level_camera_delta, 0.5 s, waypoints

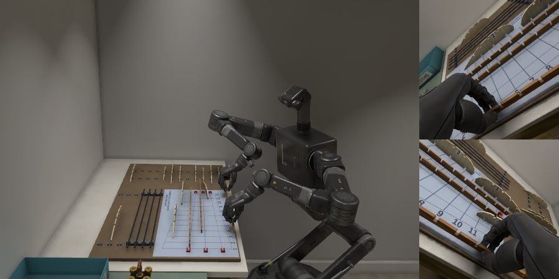R 109 765 1620, -6 100 0, -100 -6 -3, 1, tips 15 38 124, 24 54 125, 6 54 125, -10 41 57, -21 41 52. L 120 765 1332, -6 100 0, 100 6 3, 1, tips 15 -38 124, 24 -54 126, 6 -54 125, -10 -42 57, -22 -41 52. Base. Camera 820, 1 31 95, 100 -4 0

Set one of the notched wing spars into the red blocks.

R453482437499496503499t501511496i499495498m500494498r500502498l500500500 L465481437499496503499t501490497i499507498m501503499r500500500l500499499 B500500500
